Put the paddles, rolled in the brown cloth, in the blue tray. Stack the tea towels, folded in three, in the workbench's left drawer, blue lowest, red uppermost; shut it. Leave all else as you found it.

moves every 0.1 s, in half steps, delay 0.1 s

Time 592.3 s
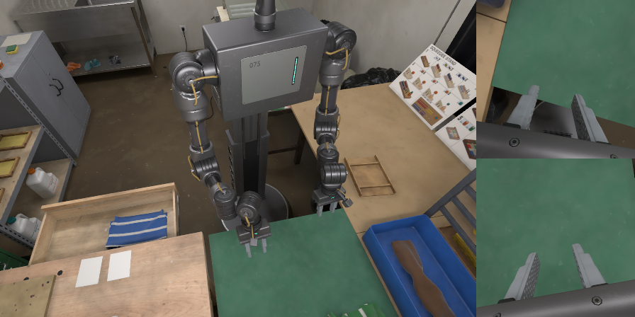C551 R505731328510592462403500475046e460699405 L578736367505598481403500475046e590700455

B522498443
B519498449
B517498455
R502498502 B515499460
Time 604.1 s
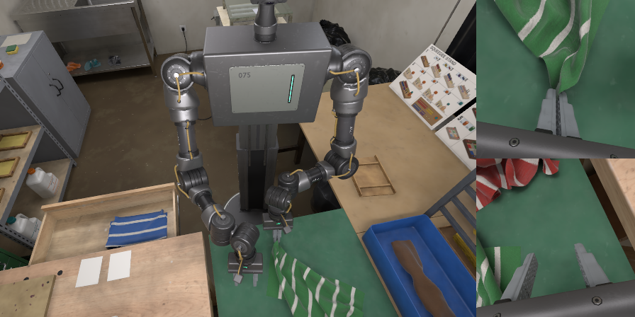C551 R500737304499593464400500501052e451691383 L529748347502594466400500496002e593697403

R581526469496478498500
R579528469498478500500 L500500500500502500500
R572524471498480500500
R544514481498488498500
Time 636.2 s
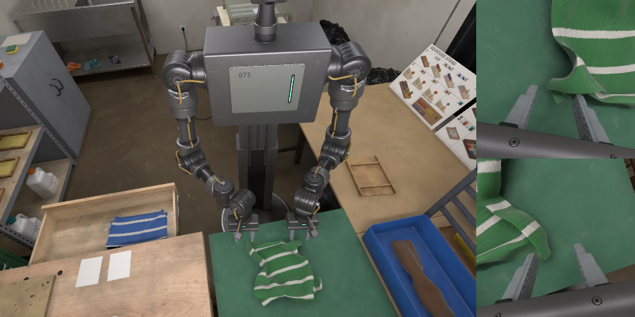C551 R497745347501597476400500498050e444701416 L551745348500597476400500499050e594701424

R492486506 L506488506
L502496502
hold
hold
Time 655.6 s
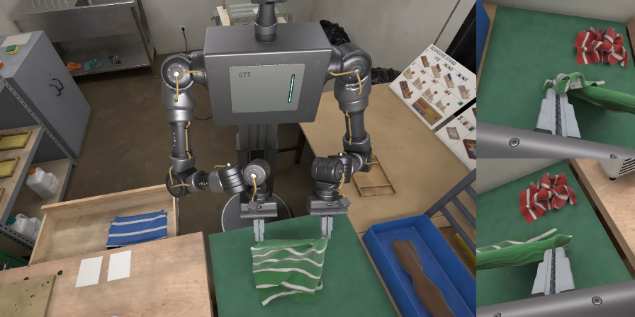C551 R509692326502575434400500498003e443689380 L561692326501575434400500498003e610694406

R481418466478502500500 L485418466478500500500
R479418466478500502500 L483416466478500500500
R479416468478500500500 L483416468478500500500
R479414468478500500500 L483416468478500500500
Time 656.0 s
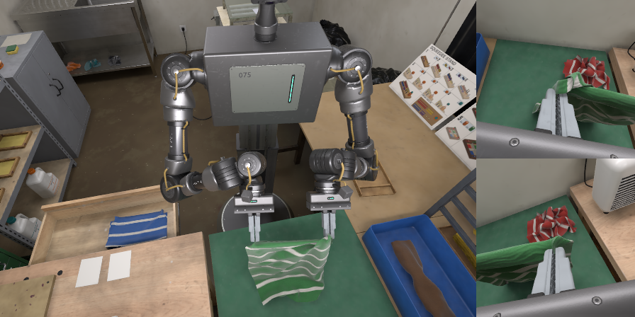C551 R505674318501564423400500498003e442683372 L557674319501564423400500498003e608690393

R479418468478500500500 L483418468478500500500
R477422468478500500500 L479422468480500500500
R473430468480500500500 L475428470482500500500
R469432467482500500500 L473430470482500500500
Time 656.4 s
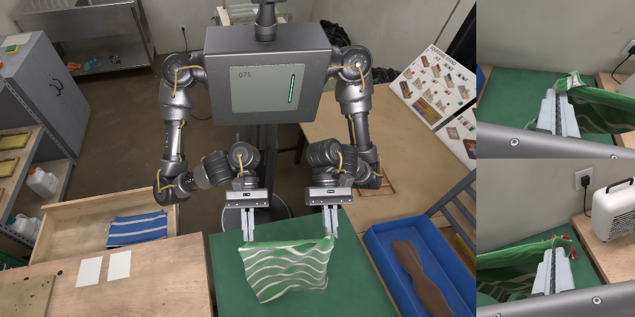C551 R500657311502551414400500498003e439677364 L553657312502551414400500498003e604684379

R469432469482502500500 L473432470482500500500
R469430469482502500500 L473430470482500500500
R472436472484500500500 L474436472484500500500
R484458484490500500500 L484460482490500500500
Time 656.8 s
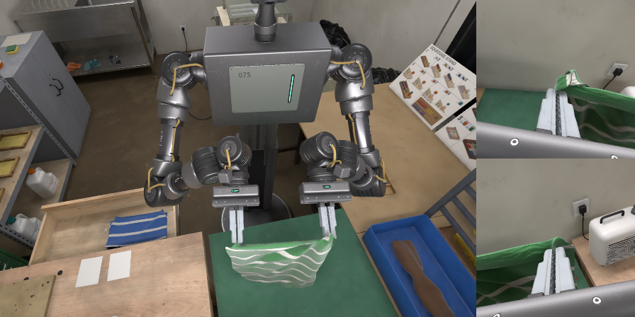C551 R493642304502539408400500498003e434670359 L547642305502539408400500498003e599676366

hold
R500498500
hold
hold
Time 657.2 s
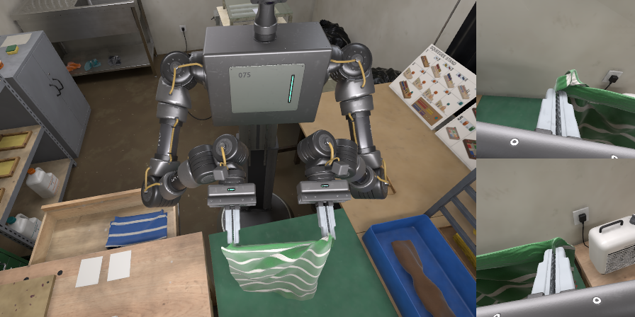C551 R492639303502537407400500498003e433668357 L545639304502536407400500498003e598672363

R498500500
hold
hold
hold
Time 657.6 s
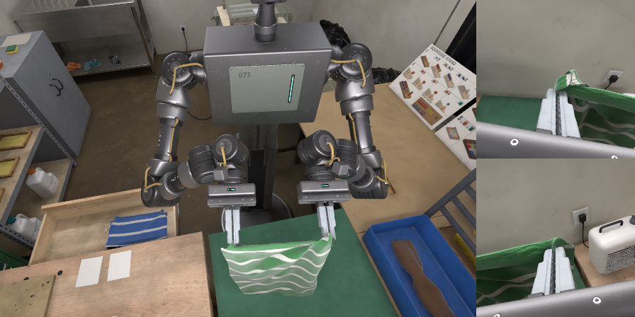C551 R492639303502537407400500498003e433668357 L545639304502536407400500498003e598672363

hold
hold
hold
hold
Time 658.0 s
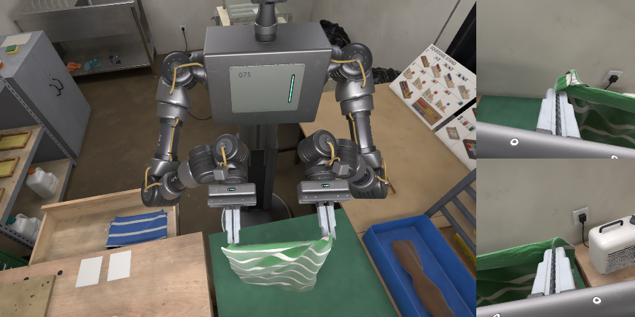C551 R492639303502537407400500498003e433668357 L546639304501536407400500498003e598672363

hold
hold
hold
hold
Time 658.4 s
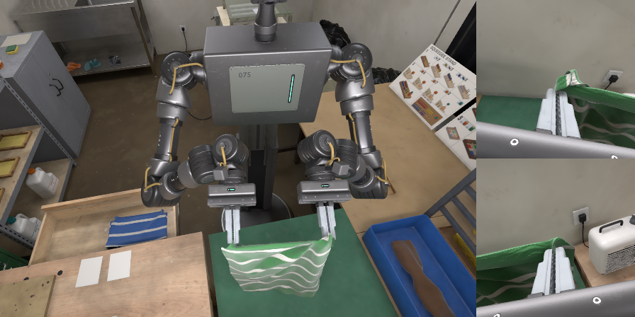C551 R492639303502537407400500498003e433668357 L546639304502536407400500498003e598672363

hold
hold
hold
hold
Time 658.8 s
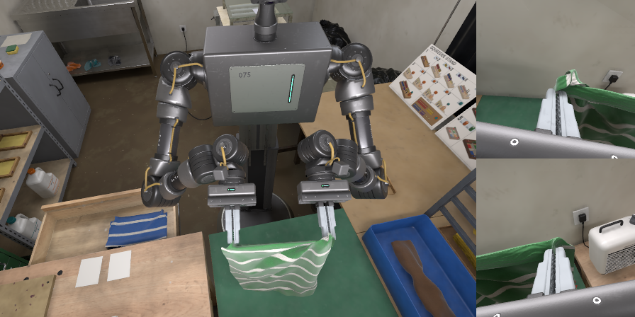C551 R492639303502537407400500498003e433668357 L546639304502536407400500498003e598672363

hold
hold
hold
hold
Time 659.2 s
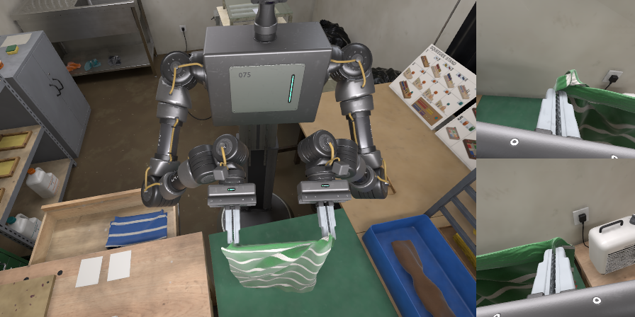C551 R492639303502537407400500498003e433668357 L546639304501536407400500498003e598672363

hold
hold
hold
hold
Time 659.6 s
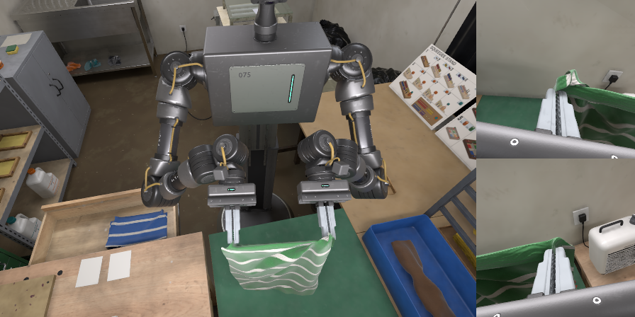C551 R492639303502537407400500498003e433668357 L546639304502536407400500498003e598672363

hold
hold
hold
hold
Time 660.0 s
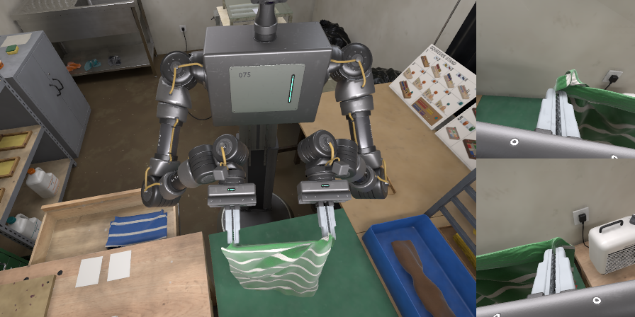C551 R492639303502537407400500498003e433668357 L546639304501536407400500498003e598672363

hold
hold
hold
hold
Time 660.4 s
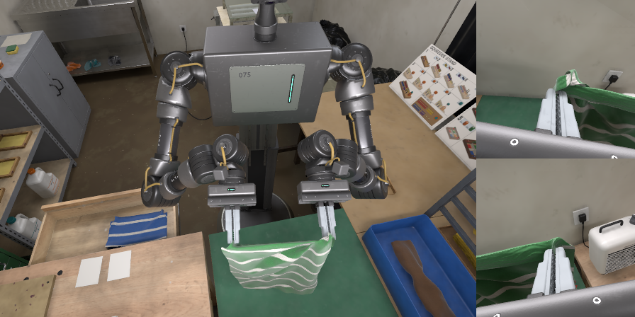C551 R492639303502537407400500498003e433668357 L546639304501536407400500498003e598672363

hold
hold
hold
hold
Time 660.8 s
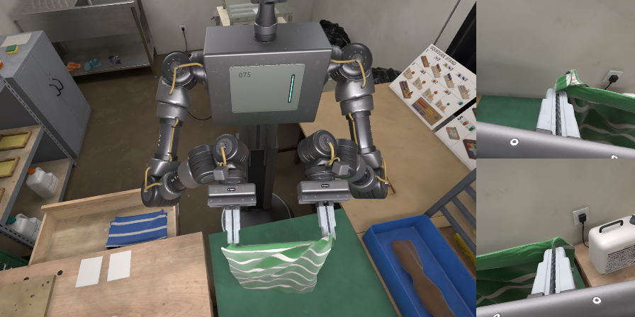C551 R492639303502537407400500498003e433668357 L546639304502536407400500498003e598672363

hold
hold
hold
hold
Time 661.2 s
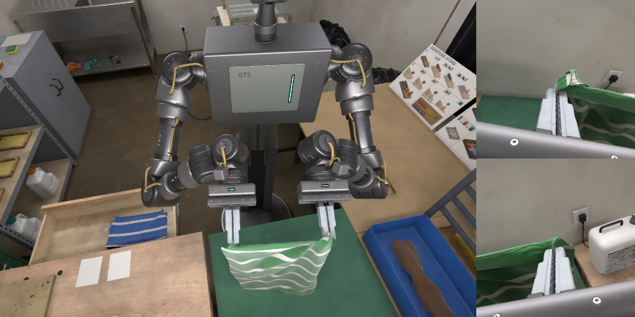C551 R492639303502537407400500498003e433668357 L546639304502536407400500498003e598672363

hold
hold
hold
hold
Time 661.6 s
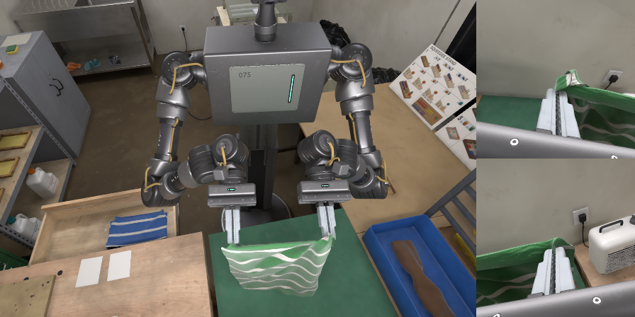C551 R492639303502537407400500498003e433668357 L546639304502536407400500498003e598672363

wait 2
L500508504
L502518506
L502524508
L500524508
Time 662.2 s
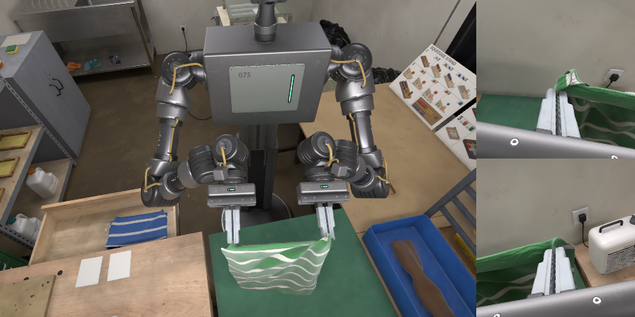C551 R492639303502537407400500498003e433668357 L546641305502536407400500498003e599673363

L500522506
L500522506
L500522508
L502520508
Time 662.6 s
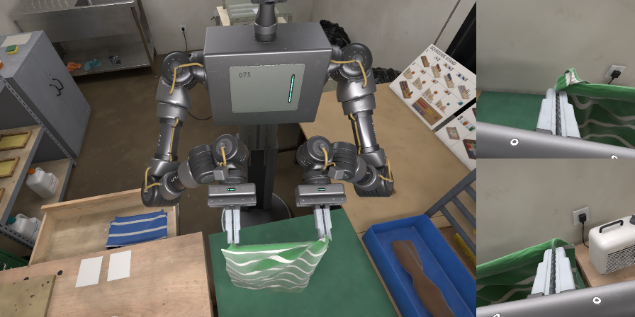C551 R492639303502537407400500498003e433668357 L545646306502536407400500498003e603673365

L502514504
hold
hold
hold
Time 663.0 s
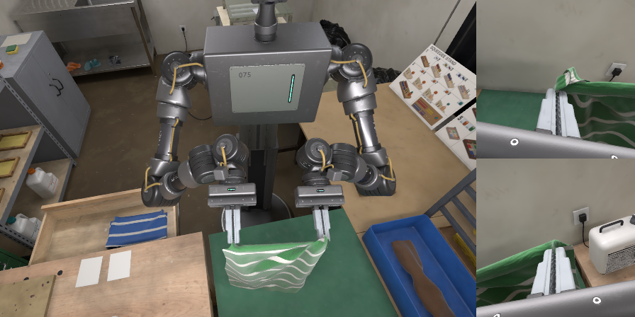C551 R492639303502537407400500498003e433668357 L546649307501536407400500499003e605673366

hold
hold
hold
hold
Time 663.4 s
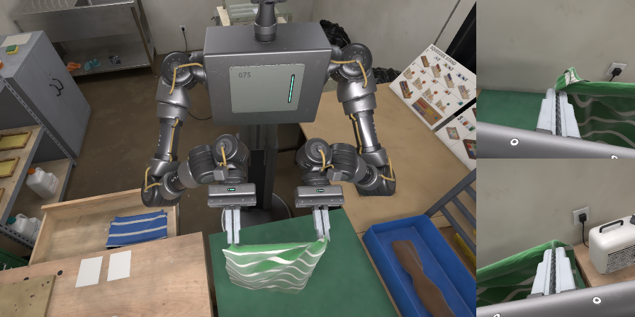C551 R492639303502537407400500498003e433668357 L545649307501536407400500499003e605673366

hold
hold
hold
hold
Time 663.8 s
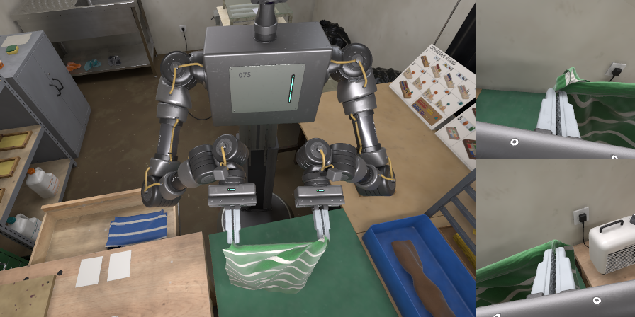C551 R492639303502537407400500498003e433668357 L546649307501536407400500499003e605673366

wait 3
L498496500500494514500
L496492498499488530500
L496490498499486536500
L496490498499486536500
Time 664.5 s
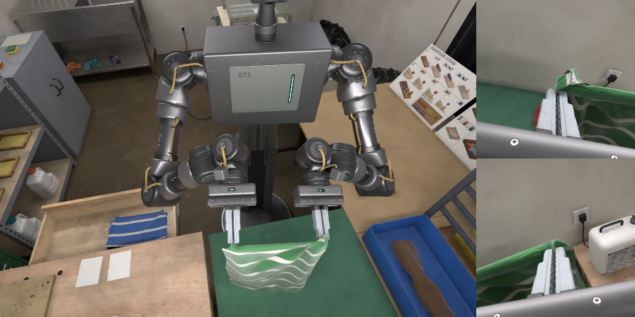C551 R492639303502537407400500498003e433668357 L545648306501536407402483492003e603673365

L496492498499486534500
L496492498499486534500
L496492498499486534500
L496492498499486534500
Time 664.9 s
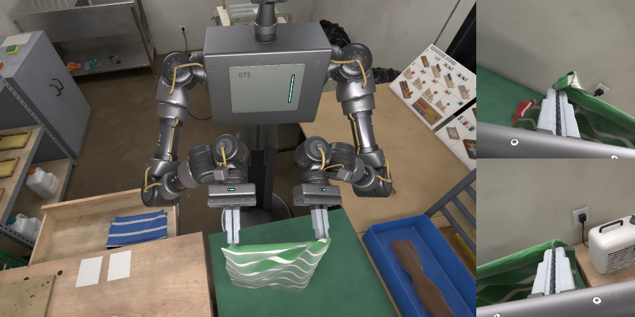C551 R492639303502537407400500498003e433668357 L544646306501536407411458482003e601673364

L494492498499486536500
L494492498499486536500
L496492498499486534500
L496492498499488532495
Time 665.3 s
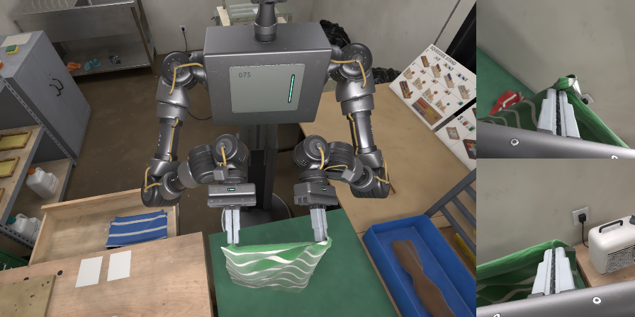C551 R492639303502537407400500498003e433668357 L543644305501537407425439475002e600673364

L496494500500492520500
hold
L500500500
hold
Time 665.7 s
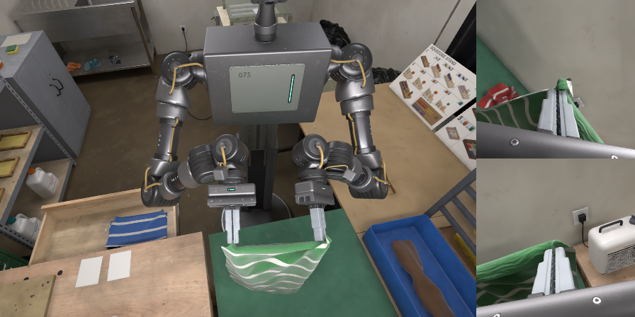C551 R492639303502537407400500498003e433668357 L542644305502537407434430472002e598673363

hold
hold
hold
hold
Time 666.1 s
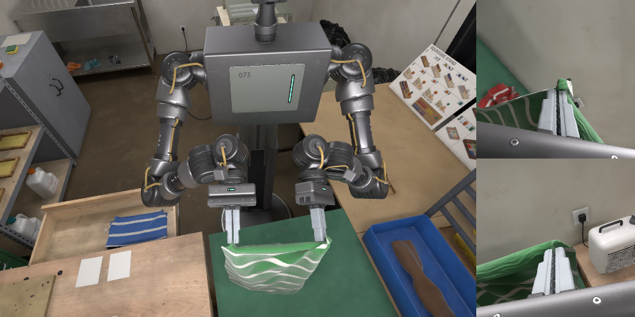C551 R492639303502537407400500498003e433668357 L542644305502537407434430472002e598672363

hold
hold
hold
hold
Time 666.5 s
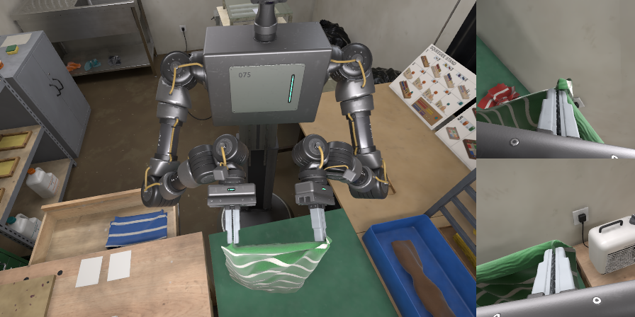C551 R492639303502537407400500498003e433668357 L542644305502537407434430472002e598672363

hold
hold
hold
hold
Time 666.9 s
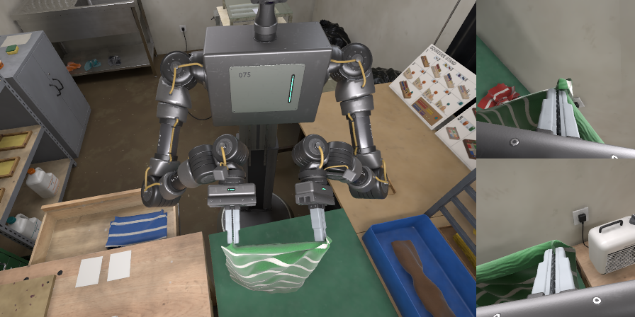C551 R492639303502537407400500498003e433668357 L542644305502537407434430472002e598672363

hold
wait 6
R508526504506500500500 L506524502504506490500
R514554506512500500500 L512548504510514478500
R518564508514500500500 L516556506512518474500
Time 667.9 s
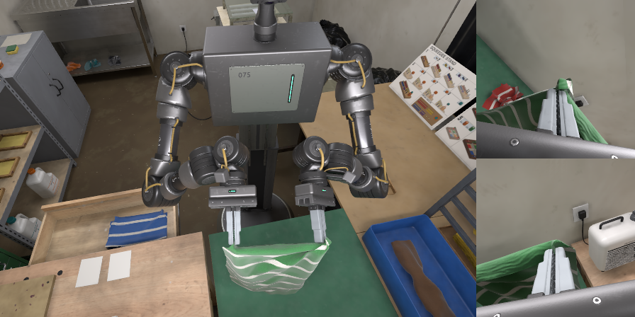C551 R493644303502541409400500498003e433670359 L543649305500540408427437473002e601675366

R520566510516500500500 L518558506512518472500
R518564508516500500500 L516556506512516472500
R516566508516500500500 L516558506512516472500
R516564508516500500500 L514558506512516472500
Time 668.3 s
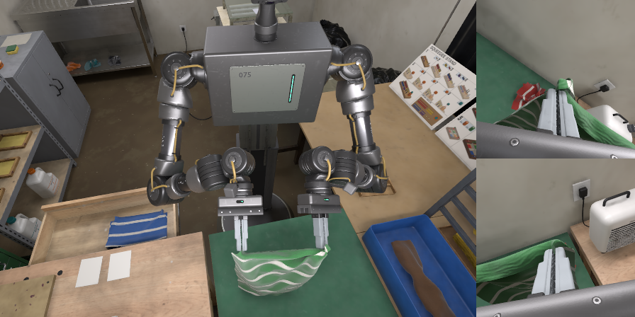C551 R497659305501551414400500499003e435675363 L547661307498549413413456478002e605681375

R518564510516500500500 L514558506512516472500
R518564510514500500500 L516556504512516474500
R518566510516498500500 L518556504514516472500
R516562508516500500500 L516556506514516472500
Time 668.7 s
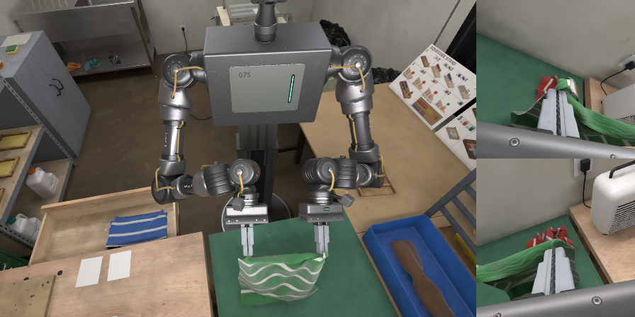C551 R501673307501561420400500498003e437680368 L551674308498558418404477486002e606685382

R514564510516500500500 L516556508512516472500
R512570516516500500500 L518556506512518472500
R508578524518500500500 L516558506512516474500
R506580528520500500500 L512566514516510484500
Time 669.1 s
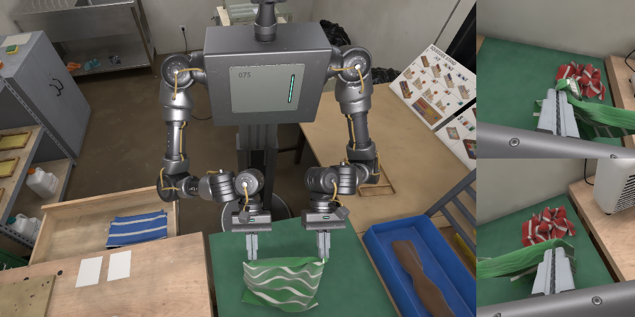C551 R503686310501569427400500499003e439683372 L554685309500565424400495496002e607688387

R504580528520500500500 L510572520518504494500
R504580528520500500500 L506578526520500500500
R504578526520500500500 L508574524518498500500
R504580528520500500500 L508578524520500500500
